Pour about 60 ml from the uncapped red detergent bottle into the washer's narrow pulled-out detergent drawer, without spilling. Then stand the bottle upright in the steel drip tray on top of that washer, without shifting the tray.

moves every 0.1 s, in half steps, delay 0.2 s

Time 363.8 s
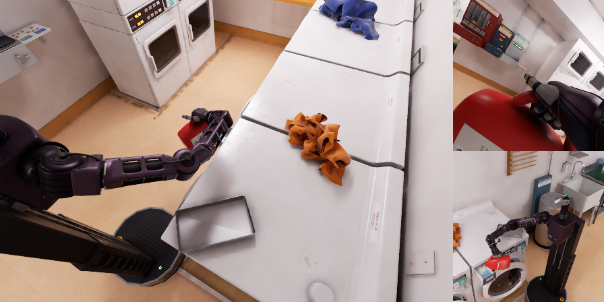C557 R459681411457588519438456565000t554580567i519530553m504530546r490529542l476530549e461644332

hold
hold
hold
hold
hold
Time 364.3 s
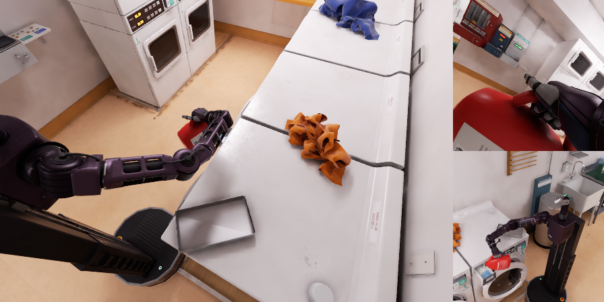C557 R459681411457588519438456565000t554580567i519530553m504530546r490529542l476530549e461644332

hold
hold
hold
hold
hold
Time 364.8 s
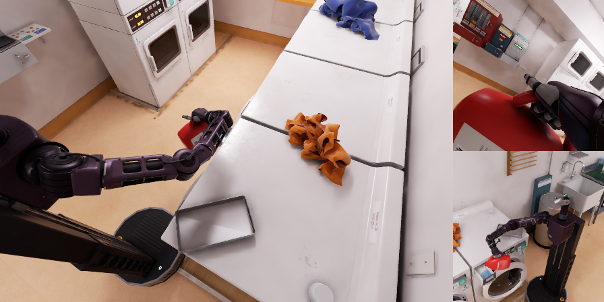C557 R458681411457588519438456565000t554580567i519530553m504530546r490529542l476530549e461644332

hold
hold
hold
hold
hold
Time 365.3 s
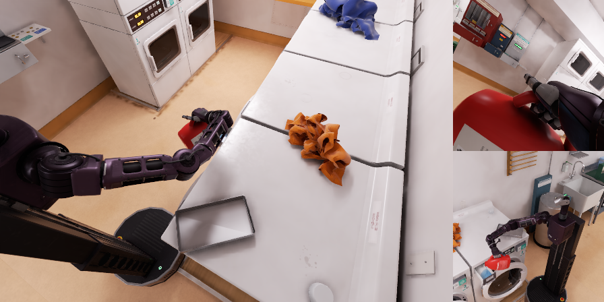C557 R458681411457588518438456565000t554580567i519530553m504530546r490529542l476530549e461644332

hold
hold
hold
hold
hold
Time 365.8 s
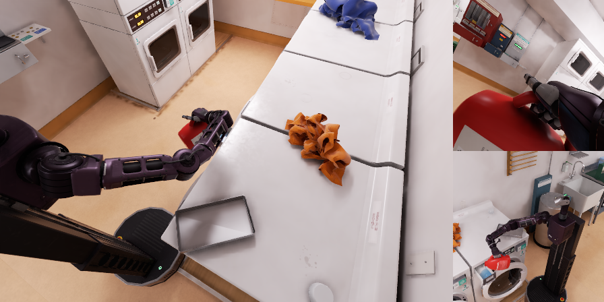C557 R458681411457588518438456565000t554580567i519530553m504530546r490529542l476530549e461644332

hold
hold
hold
hold
hold
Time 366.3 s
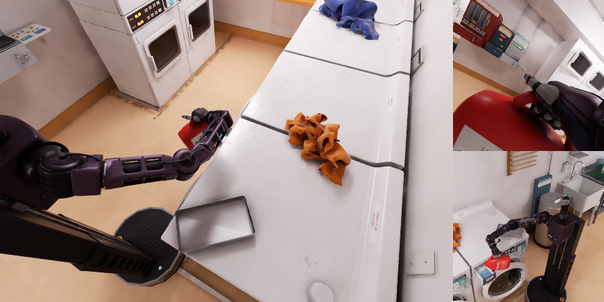C557 R458681411457588518438456565000t554580567i519530553m504530546r490529542l476530549e461644332

hold
hold
hold
hold
hold
